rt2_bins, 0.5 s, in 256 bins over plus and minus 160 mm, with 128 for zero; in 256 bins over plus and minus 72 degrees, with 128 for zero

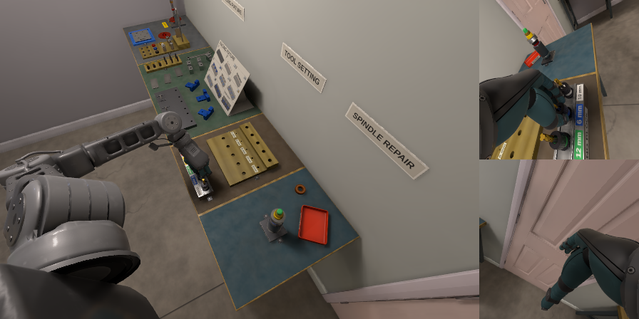R 345 -400 484, 0 0 -100, 100 0 0, 96, tips 15 -12 123, 21 106 124, 4 106 125, -13 107 122. L 245 509 69, 0 0 -100, -48 88 0, 22, tips 16 -28 124, 24 -65 125, 6 -67 125, -10 -41 57. Base. Head 63 56. Camera 192 64 782, 25 50 -83, 89 -45 0

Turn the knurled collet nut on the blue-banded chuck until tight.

0 128 128 128 128 128 128 0 128 128 128 128 128 128 128 128 128 128 128 128 129 128 128 128 128 218 185 128 129 128 128 127 128 128 129 128 128 129 131 128 128 128 128 128
